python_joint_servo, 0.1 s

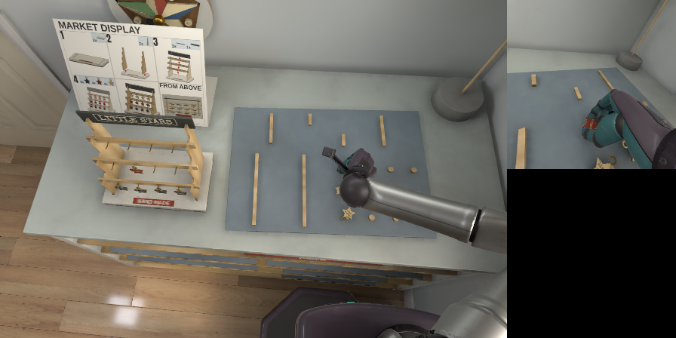R joints 50 108 60 106 17 -70 -49, 550 36 25, 23 25 -94, 76 -65 1, 8, tips 15 29 125, 15 62 126, 6 43 74, -10 40 66, -22 39 59. Torso joints 896. Base. Camera 122 230 988, 38 7 -92, 9 -100 -4
arm.servo_j([0.864, 1.892, 1.055, 1.848, 0.299, -1.217, -0.860])
arm.gripper.move(0.008)
arm.move_thumb(0.015, 0.029, 0.125)
arm.move_index(0.015, 0.062, 0.126)
arm.move_middle(0.006, 0.043, 0.074)
arm.move_ring(-0.010, 0.040, 0.066)
arm.move_little(-0.022, 0.039, 0.059)
torso.move(0.896)
base.move(0.000, 0.000, 0.000)

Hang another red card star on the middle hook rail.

arm.servo_j([0.864, 1.891, 1.056, 1.849, 0.300, -1.218, -0.860])
arm.gripper.move(0.000)
arm.move_thumb(0.015, 0.036, 0.123)
arm.move_index(0.016, 0.056, 0.124)
arm.move_middle(0.006, 0.043, 0.071)
arm.move_ring(-0.010, 0.041, 0.063)
arm.move_little(-0.021, 0.040, 0.057)
